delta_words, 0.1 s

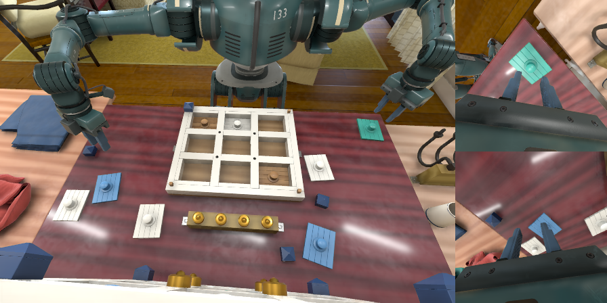R -385 482 341, -7 99 -14, 90 0 -44, 37. L 508 511 469, -1 100 0, 45 0 -89, 38. Base. Camera 599, -2 84 54, 100 2 0

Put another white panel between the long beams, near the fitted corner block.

R left 20 down 10 near 32 tipaway 0 L down 24 tipaway 0 B500500500
